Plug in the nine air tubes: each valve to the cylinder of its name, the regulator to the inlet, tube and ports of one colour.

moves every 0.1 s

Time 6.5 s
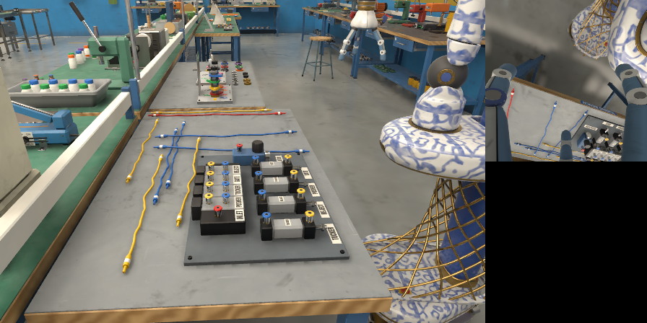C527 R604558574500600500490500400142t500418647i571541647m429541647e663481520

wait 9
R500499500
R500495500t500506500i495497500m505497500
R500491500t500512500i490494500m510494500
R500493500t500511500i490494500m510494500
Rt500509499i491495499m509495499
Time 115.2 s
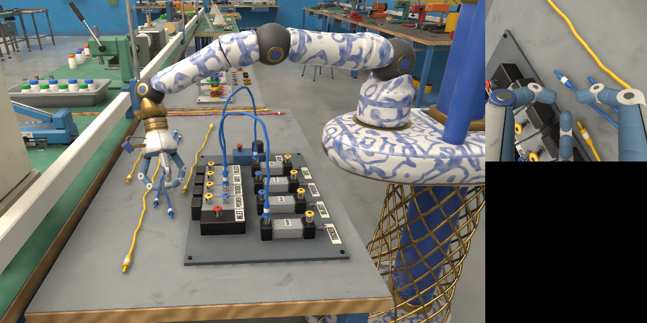C527 R448616440517586451471551581029t500477632i520511633m480511633e515534468

hold
hold
hold
R504509488503502501500
R507518477506504502500
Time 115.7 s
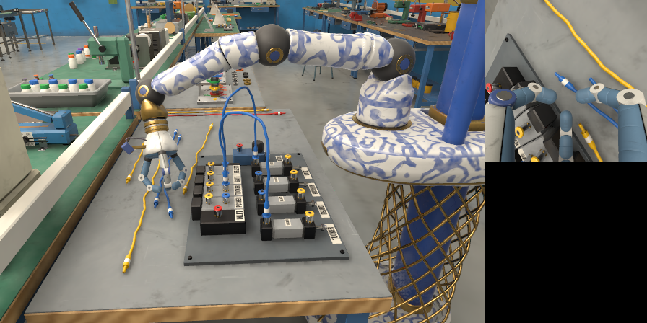C527 R449618437516586451473551582029t500477632i520511633m480511633e514535468

R507522476505503502500
R504521485
R502520494
R501516498
R501511500
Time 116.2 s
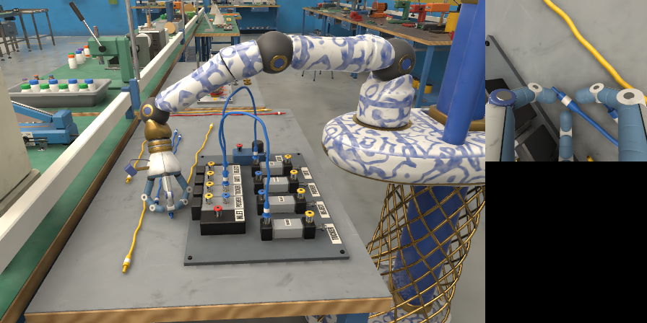C527 R450627432514588454474548584028t500477632i519510632m480510632e515538463

R500507500
R500506500i500502501
Rt500504500i496500501m504500501
hold
Rt500504500
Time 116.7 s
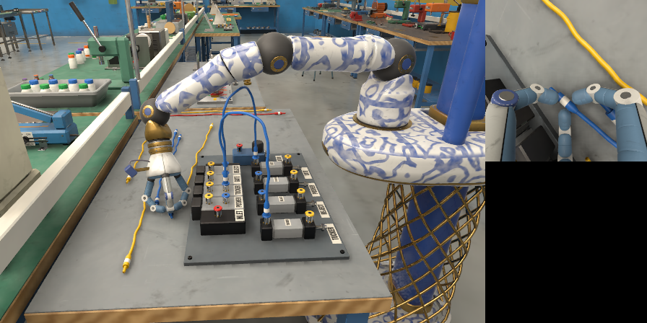C527 R450628432514588454474548584021t500480632i517507631m483508631e515539463

Rt500504500i496500501m504500501
Ri496500501
Rt500504500i496499501m504499501
Ri496499501m504499501
Rt500504501i496499501m500501501
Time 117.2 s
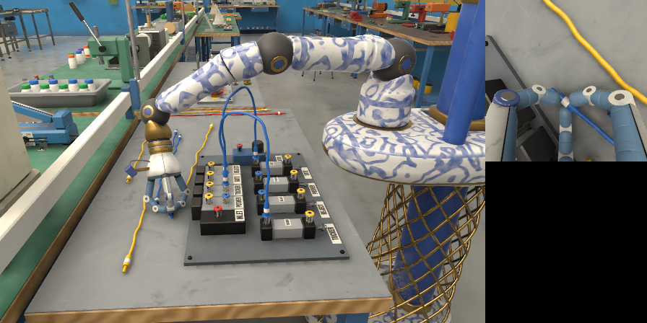C527 R450628432514587454474548584014t500482632i512506632m487506632e515539463

Ri496498500
Rt500504500i500501500
Rt500505500
hold
hold
Rt500505500
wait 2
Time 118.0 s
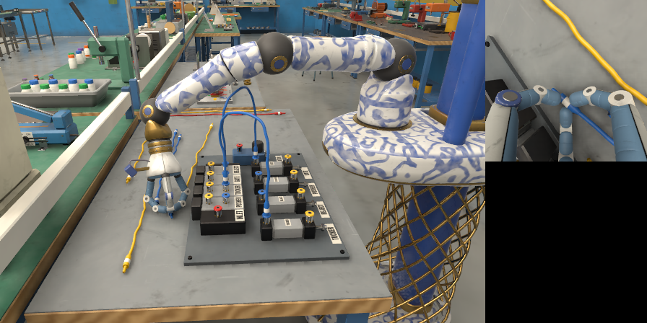C527 R450627431514587453474549583014t500484633i512507633m486508633e515539463

Rt500501499i498498498m502499498
Rt500503498i495497497m505497497
Rt500506497i492495495m508496495
hold
R500502501m507497496
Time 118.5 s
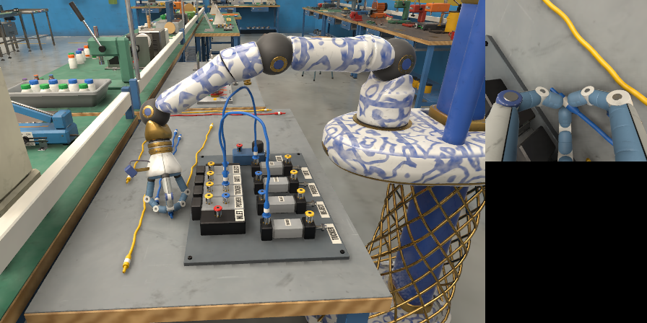C527 R450628432514587453474549584009t500488629i511504632m487505632e515539463

R500498501i493497495
R500493500
R501488500t500500501
R501484500
R500481500
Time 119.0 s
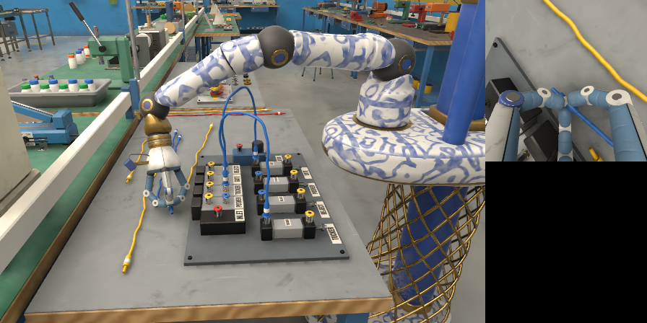C527 R450623432514588454474548584008t500489629i511504632m488505632e516535463

R500485500
R500492501i492498495
hold
hold
hold
R500491500
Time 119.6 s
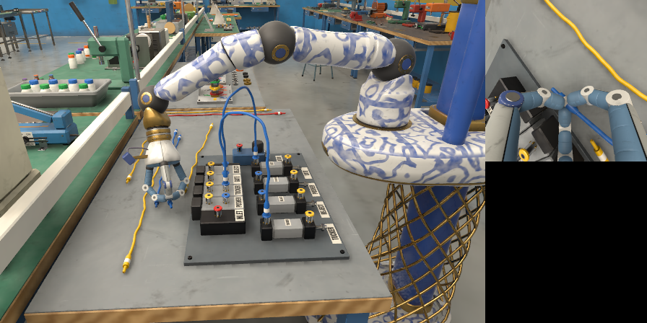C527 R450620432514588454474548584008t500489629i511504632m488505632e516533463

R501481499501500500500
R505471496503500498500e507483491
R509467491507499496500e508486485
R515468485516497492500
R519472482525496491500
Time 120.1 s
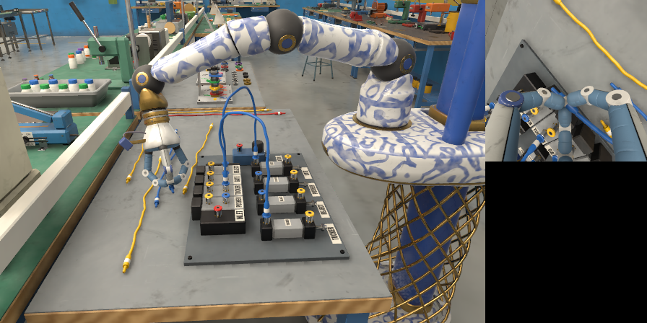C527 R454606429520591464475540588008t500489629i511504632m487505632e519527457

R521477480530497495500
R523480480532498502500i493499495
R524482481533498507500
R523485482533497509500
R522488485533497510500
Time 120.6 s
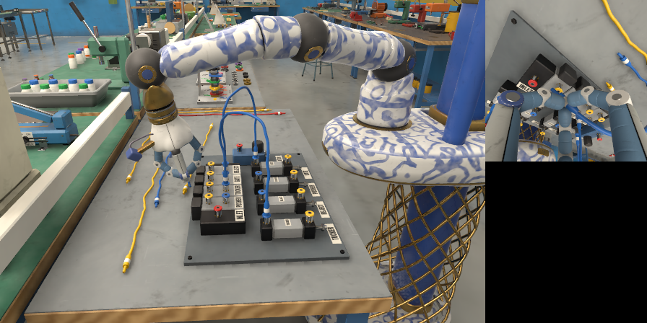C527 R465596420518597518473487595008t500489629i511504632m487505632e530528437

R524490488532497511500
R526492493532498511500
R527497498532499512500
R527503506529499517500
R527506513524497520500e565504458
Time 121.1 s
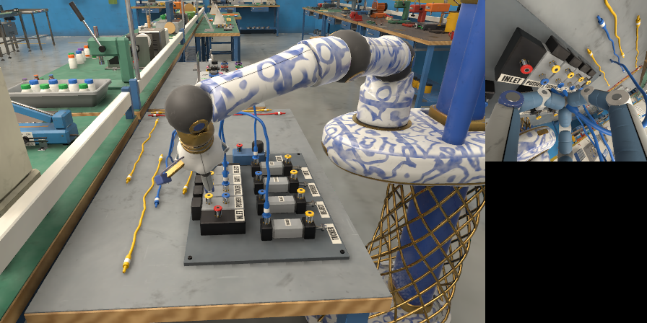C527 R477593419498575566480435573008t500489629i511504632m488505632e548533417

R525509517516496518500e562501467
R520514517510496513500e549503478
R512516512505498507500t500501500
R506516506
R501510502
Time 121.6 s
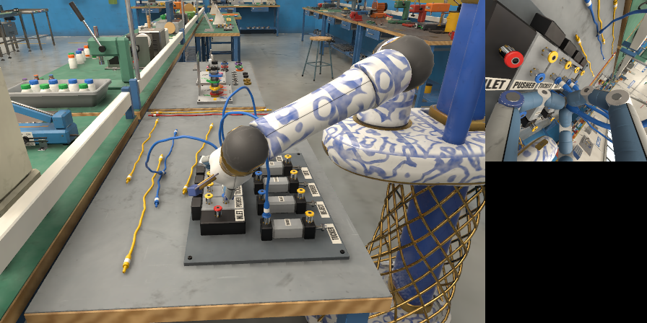C527 R485599426482561577491421560008t500489629i511504632m488506632e568535407

hold
hold
hold
Ri492500496
hold
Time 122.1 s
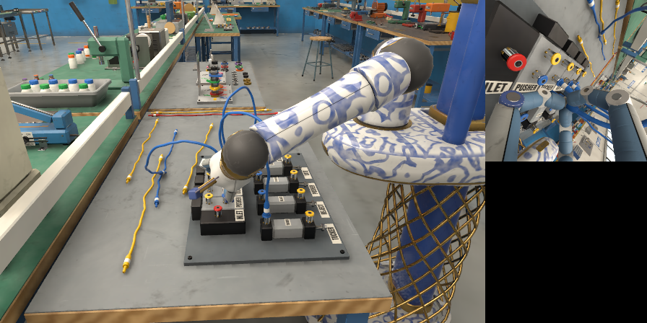C527 R485600426482561577491421560008t500490628i511504632m488506632e568535407

R500502500499500502500
R501505500498500506500
R501506499497500510500
R501506499496499511500
R500506499496499509500i492501495m506496495
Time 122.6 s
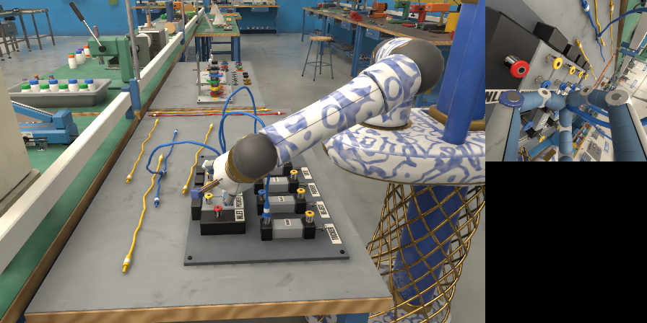C527 R485603425475561575500422563007t500490628i511503632m488506632e573536405

R500504500498500504500
R500503500
R500504500i493501496
R501505501i493500496m507497495
R501504504
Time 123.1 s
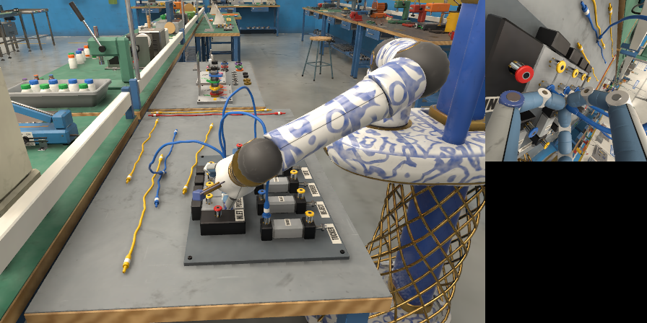C527 R485605425473561574503423564007t500490628i510505632m487505632e574537405

R502504505
R501504502
R500503499
hold
Rm508497495
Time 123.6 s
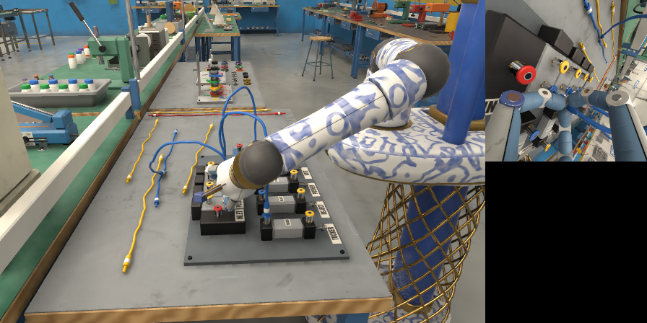C527 R486607426473561574503423564007t500490628i510505632m487506632e574537404

hold
hold
hold
hold
hold
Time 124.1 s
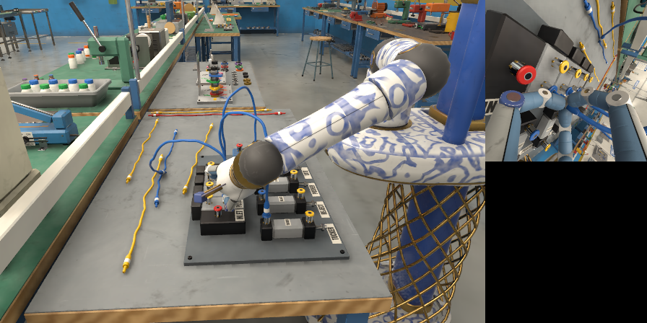C527 R486607426473561574503423564007t500490628i510505632m487506632e574537404

R499501501492499497500
R499501501484498494500
R500500501480497492500m507497495
R500500500481495492500t500499501i493497495
R500500500481495491500
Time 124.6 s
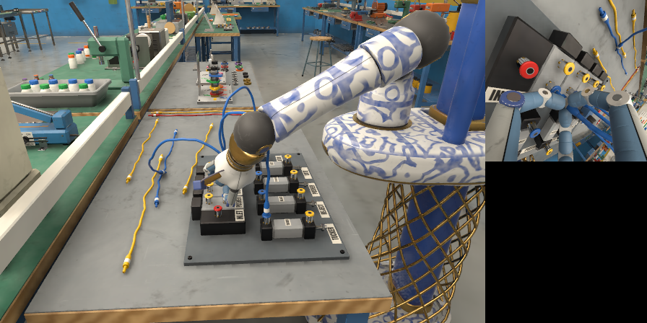C527 R486608426476580556493442581008t500490629i510505632m487506632e572522408

R500500501481494491500i493497495
R500500501480494490500
R500501501481493489500m507498496
R500501501481493489500
R500501501482492489500
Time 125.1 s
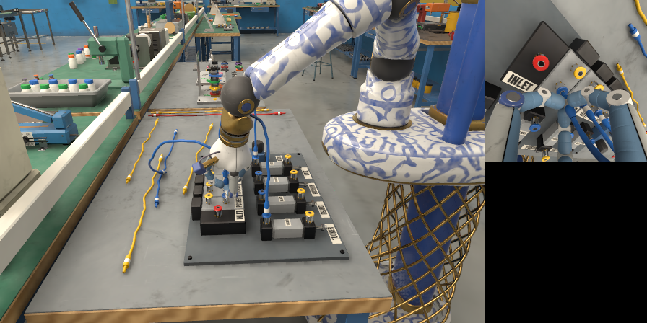C527 R486608425487596523475474593008t500489629i511504631m487505631e562504422

R500501501482492488500
R500501500483492488500i493498496
R500500500489495492500
hold
hold
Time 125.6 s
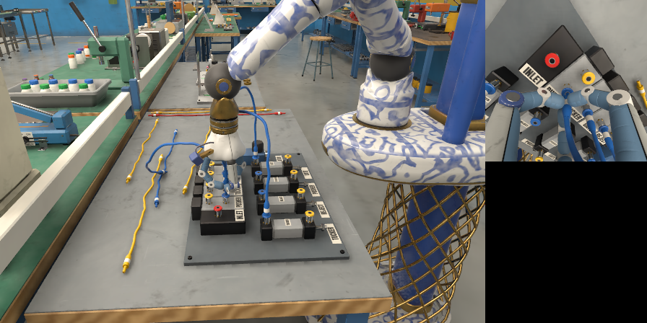C527 R486608425500600500463500593008t500489630i511504632m487504631e551497435

hold
hold
hold
hold
hold
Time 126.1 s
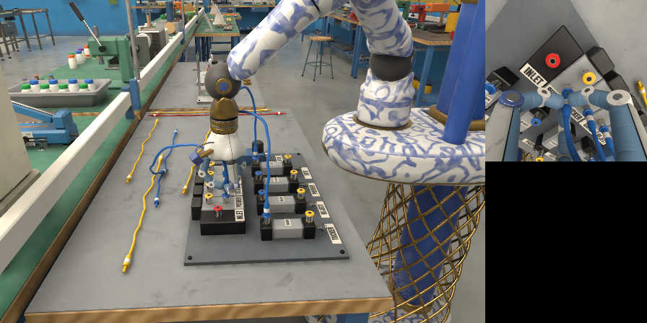C527 R486608425500600500463500593008t500489630i511505632m487504631e551497435

R500501501t500502499i491497495m508498496
R499501502500500500500t500504497i488495491m512496492
R499502501i487494491
R500503500
R500505500i487495491
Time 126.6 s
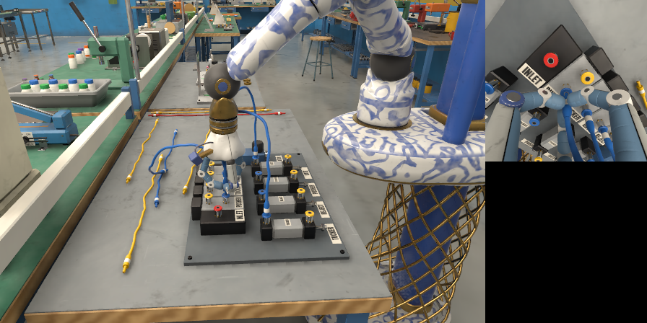C527 R486608425500600500463500593007t500490629i511504631m487504630e551497435

R500506500
hold
hold
Ri488495492
hold
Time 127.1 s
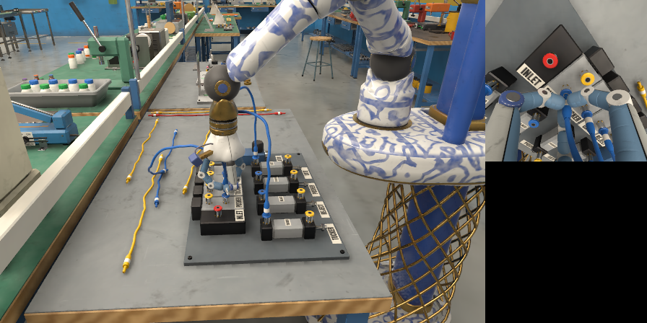C527 R486609425500600500463500593007t500489629i510504631m487504630e550498435

Rt500505498i486494490m514496491
R501502499t500506496i484493488m516495489
R501502498
R500503498
R500503499
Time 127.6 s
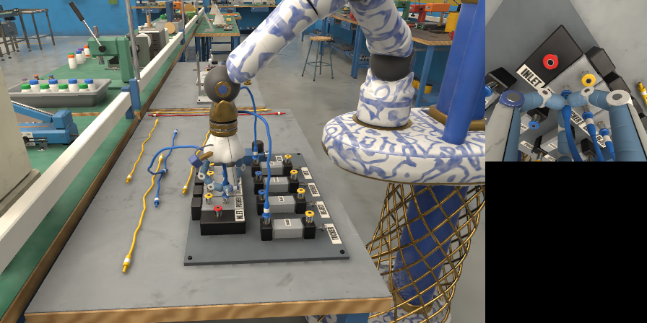C527 R486610425500600500463500593007t500490629i510504631m487504630e550498434

R500504499
R501505499
hold
Rt500506497
hold
hold
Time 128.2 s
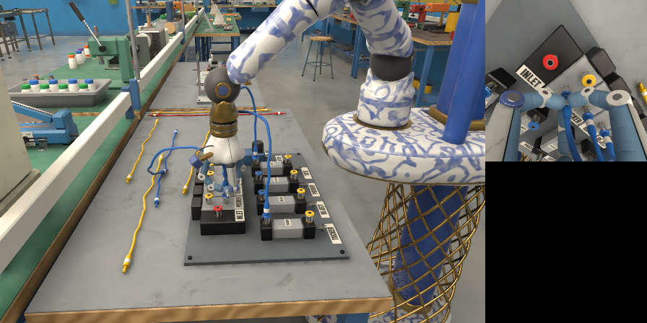C527 R486610425500600500463500593007t500490629i510505631m487504630e550498434

Rt500510493i479489481m522491482
Rt500511492i478488479m523491481
R501505499i477488479m523490480
R501506499
R501508499
R501510499
R501511499
R501513499
